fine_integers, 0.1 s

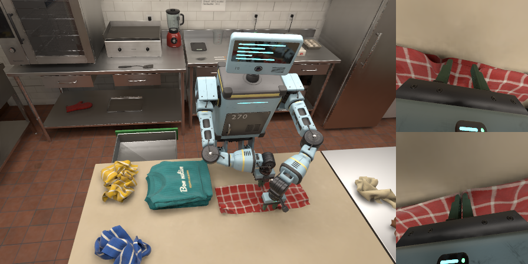R 374 53 834, 2 1 -100, -2 100 1, 5. L 532 47 847, -5 0 -100, 1 -100 -1, 44. Base. Camera 1179 -444 2004, -74 10 -67, 11 99 3
37386,5331,83393,-359,31260,125,458,53210,4733,84711,-31358,-218,786,4397,0,0,0

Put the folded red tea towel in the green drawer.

37428,5245,83003,-337,31264,116,649,53194,4718,84134,-31363,-218,789,4397,-19,-9,0
